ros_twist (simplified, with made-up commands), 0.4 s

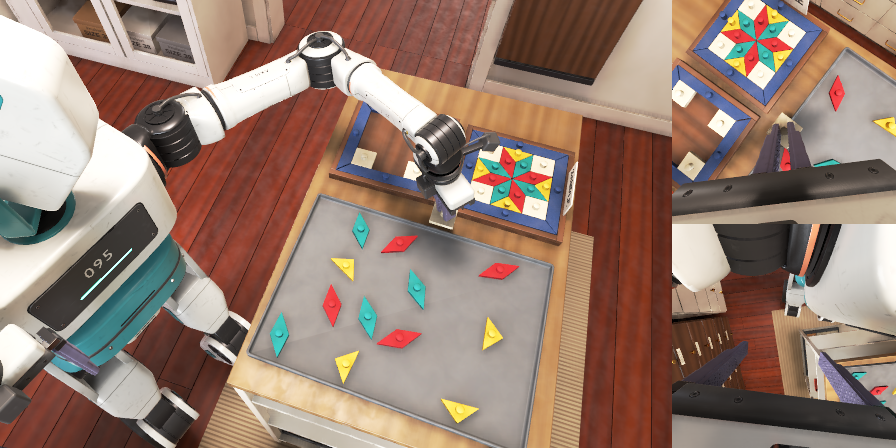R 213 -181 226, 0 0 -100, 0 100 0, 128. L 491 494 94, 14 23 -96, 86 -50 0, 14. Base. Camera 599 -67 936, -28 42 -86, 83 56 1

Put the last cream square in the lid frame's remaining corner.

right_twist: {linear: {x: 0.000, y: 0.000, z: 0.000}, angular: {x: 0.00, y: 0.00, z: 0.00}}
right_gripper: {position: 0.128}
left_twist: {linear: {x: -0.182, y: 0.126, z: 0.030}, angular: {x: 0.01, y: -0.01, z: 0.02}}
left_gripper: {position: 0.008}
cmd_vel: {linear: {x: 0.000, y: 0.000}, angular: {z: 0.000}}
